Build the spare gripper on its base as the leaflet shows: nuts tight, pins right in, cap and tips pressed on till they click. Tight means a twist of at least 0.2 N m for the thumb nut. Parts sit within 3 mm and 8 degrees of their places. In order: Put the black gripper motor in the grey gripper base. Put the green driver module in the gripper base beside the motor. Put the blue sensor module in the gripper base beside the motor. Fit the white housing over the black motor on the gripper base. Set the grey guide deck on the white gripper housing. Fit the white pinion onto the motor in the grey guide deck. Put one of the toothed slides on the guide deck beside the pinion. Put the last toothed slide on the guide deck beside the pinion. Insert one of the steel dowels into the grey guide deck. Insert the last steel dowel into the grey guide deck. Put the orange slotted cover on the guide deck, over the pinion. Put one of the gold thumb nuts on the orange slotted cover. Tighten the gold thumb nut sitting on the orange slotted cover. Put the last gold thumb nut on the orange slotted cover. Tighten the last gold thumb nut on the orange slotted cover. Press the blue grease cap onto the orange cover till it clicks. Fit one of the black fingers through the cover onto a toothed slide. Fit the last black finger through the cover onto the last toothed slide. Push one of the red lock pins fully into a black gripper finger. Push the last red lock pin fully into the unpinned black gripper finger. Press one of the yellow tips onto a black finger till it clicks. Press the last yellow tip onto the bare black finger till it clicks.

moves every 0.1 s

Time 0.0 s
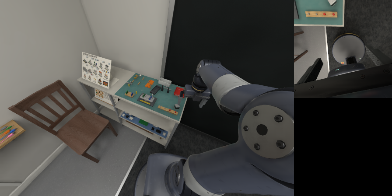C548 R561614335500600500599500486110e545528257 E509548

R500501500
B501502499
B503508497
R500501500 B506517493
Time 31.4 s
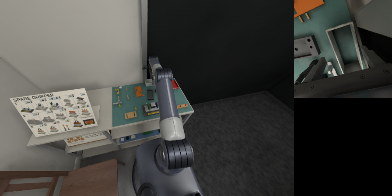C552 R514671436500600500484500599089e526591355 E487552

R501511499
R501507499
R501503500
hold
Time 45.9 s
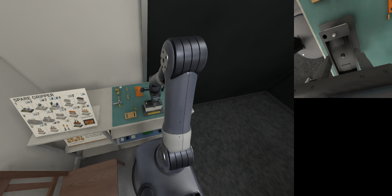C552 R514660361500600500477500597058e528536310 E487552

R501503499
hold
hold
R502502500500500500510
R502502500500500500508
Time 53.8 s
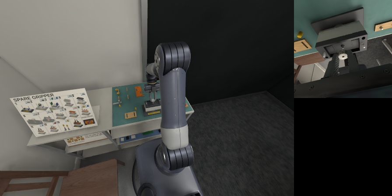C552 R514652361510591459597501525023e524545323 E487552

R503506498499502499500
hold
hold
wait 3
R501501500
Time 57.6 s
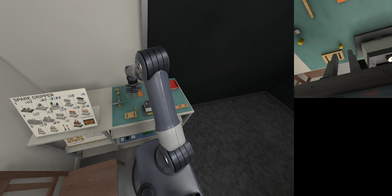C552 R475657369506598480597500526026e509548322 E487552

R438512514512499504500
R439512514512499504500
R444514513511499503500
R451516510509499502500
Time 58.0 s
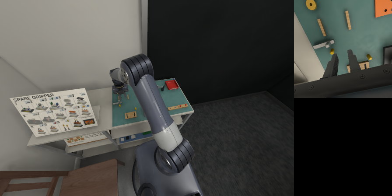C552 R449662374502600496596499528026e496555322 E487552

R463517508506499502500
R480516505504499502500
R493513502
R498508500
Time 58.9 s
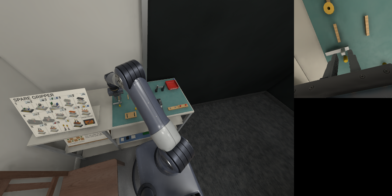C552 R441669376500600500596500529026e489562324 E487552

R501512499
R501514499
R501513499
R501510499501500501500
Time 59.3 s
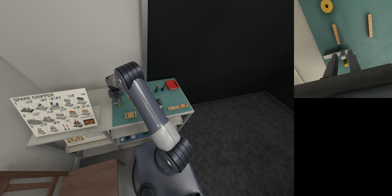C552 R440674376500600500596500529026e488564325 E487552

R501506499
hold
hold
R502500499500500500474
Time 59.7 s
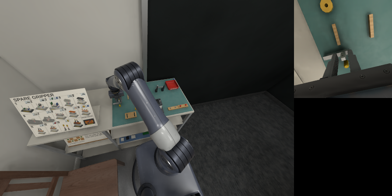C552 R440675375499600501596500529026e488565325 E487552

hold
hold
hold
hold
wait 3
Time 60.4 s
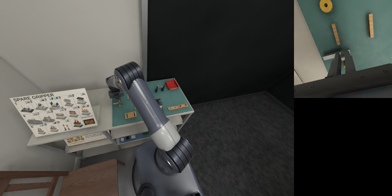C552 R441675375499600501596500529011e488565325 E487552

R501491499
R503480499
R512471498500501500500
R523468497
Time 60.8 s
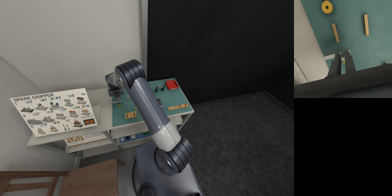C552 R443668375500600501596500528011e491560323 E487552

R535471496
R546478494
R553483493500501500500
R557484492500502500500
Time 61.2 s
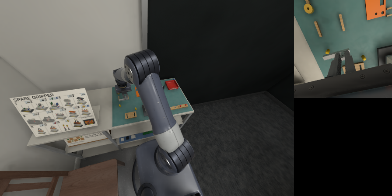C552 R461657373499600501596500527011e503548318 E487552

R558485492
R560486492499501499500
R560486492499501499500
R559486492500502499500
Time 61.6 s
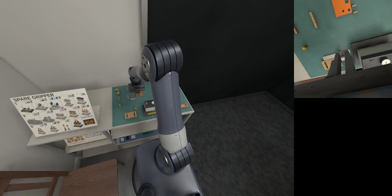C552 R486651370499600501597500525011e516539311 E487552

R558486493
R557487493
R552492493500501500500
R544498494
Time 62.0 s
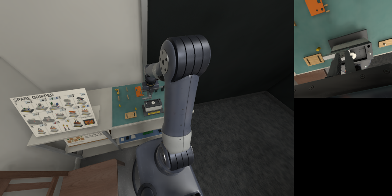C552 R509646367499600501597500524011e527534304 E487552

R530504497
R516509499
R507509500
R503505500
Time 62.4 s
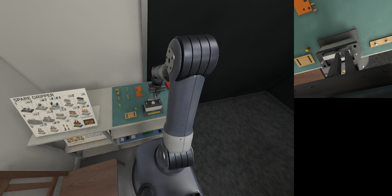C552 R518648367500600501597500523011e530534305 E487552

hold
hold
R502503499499500506500
R503505498498500511500
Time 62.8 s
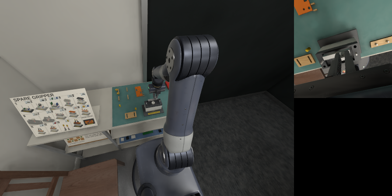C552 R518649367497600501597503523011e531534306 E487552

R503506499498500508500
R502505500499500503500
R501504501
R501502501
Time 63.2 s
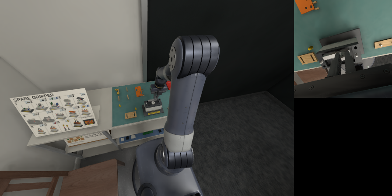C552 R518651367490599499597510523011e533535308 E487552

R501501502
R501500501501500500500
R501501500
R500502500502500499500
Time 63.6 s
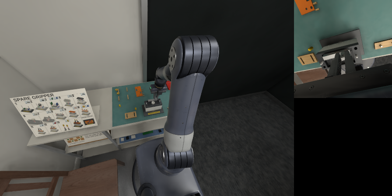C552 R518651367490599499597510523011e533535308 E487552

R500504500503501496500
R500503500503501494500
R500504500503500495500
R500504500503500496500
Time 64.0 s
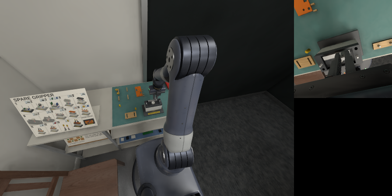C552 R518652367497600503597502523011e531534307 E487552

R501504500
R501504500
hold
R501502500
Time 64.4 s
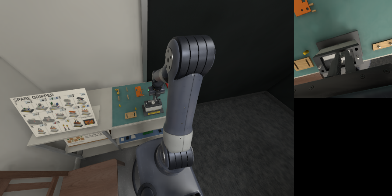C552 R517654367499600505597500523011e530535307 E487552

hold
hold
R501502500498500500500
R501502500496500499510
R501501500497500499508
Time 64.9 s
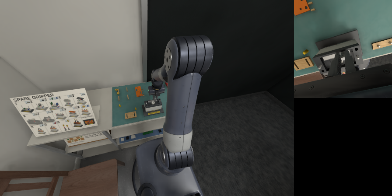C552 R517654367500600501597500523011e530535308 E487552

hold
hold
hold
hold
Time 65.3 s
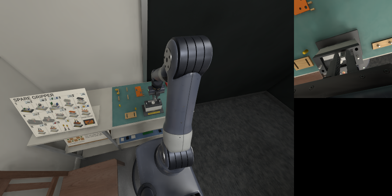C552 R517654367500600501597500523019e530535309 E487552

hold
hold
R502499500
R502491500
R501483501500500500506
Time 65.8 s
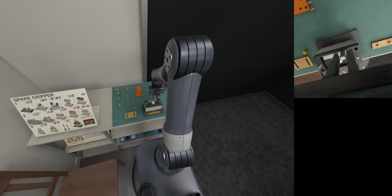C552 R518652367500600501597500523019e530535307 E487552

R502481508
R505485518
R508496533
R509507545
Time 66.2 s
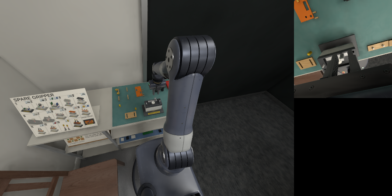C552 R519646375500600501597500523025e531536309 E487552

R510514553500501500500
R511516556
R512516557500501500500
R512517557
